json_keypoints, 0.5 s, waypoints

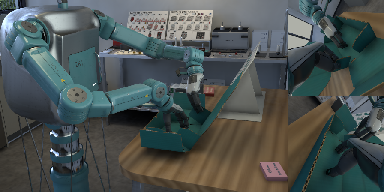R 514 -11 17, 18 -5 -98, 29 96 1, 74, tips 13 4 124, 20 95 125, 4 90 125. L 570 113 72, 30 0 -95, -1 100 0, 0, tips 13 -38 124, 20 -51 126, 4 -52 125. Base. Camera 830 -1115 539, -35 88 -31, 93 36 -5
{"right": {"points": [493.2, -5.6, 134.8, 500.7, -56.1, 16.5, 527.8, 33.8, 17.1], "thumb": [13.3, 3.7, 124.0], "index": [20.5, 95.1, 124.6], "middle": [4.3, 90.0, 125.2]}, "left": {"points": [533.6, 112.4, 186.0, 569.8, 122.9, 71.6, 570.0, 102.9, 71.6], "thumb": [13.4, -38.2, 124.2], "index": [20.5, -51.4, 125.8], "middle": [3.6, -52.2, 125.2]}, "base": [0.0, 0.0, 0.000]}

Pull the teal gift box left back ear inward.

{"right": {"points": [494.2, -6.5, 119.0, 498.6, -60.3, 2.4, 526.1, 27.1, -0.7], "thumb": [15.3, 4.9, 124.2], "index": [21.4, 89.2, 125.7], "middle": [4.3, 90.8, 125.2]}, "left": {"points": [505.2, 112.4, 170.3, 545.6, 123.1, 57.3, 545.8, 103.1, 57.3], "thumb": [17.3, -49.2, 120.9], "index": [19.9, -43.6, 122.8], "middle": [4.8, -50.1, 123.5]}, "base": [0.0, 0.1, 0.000]}
